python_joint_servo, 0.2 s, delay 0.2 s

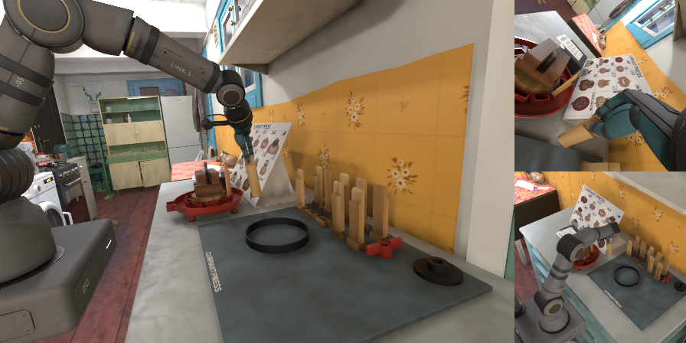R joints 3 24 17 92 38 40 -84, 541 191 177, 17 3 -99, 37 93 9, 3, tips 13 32 104, 18 48 105, 3 48 106. Torso joints 562. Base. Camera 353 -484 282, 29 93 -20, 95 -31 -8
arm.servo_j([0.046, 0.425, 0.298, 1.607, 0.660, 0.695, -1.469])
arm.gripper.move(0.003)
arm.move_thumb(0.013, 0.032, 0.104)
arm.move_index(0.018, 0.048, 0.105)
arm.move_middle(0.003, 0.048, 0.106)
torso.move(0.562)
base.move(0.000, 0.000, 0.000)

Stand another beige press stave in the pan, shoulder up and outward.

arm.servo_j([0.130, 0.470, 0.429, 1.567, 0.660, 0.977, -1.877])
arm.gripper.move(0.000)
arm.move_thumb(0.013, 0.044, 0.100)
arm.move_index(0.017, 0.041, 0.103)
arm.move_middle(0.003, 0.043, 0.104)
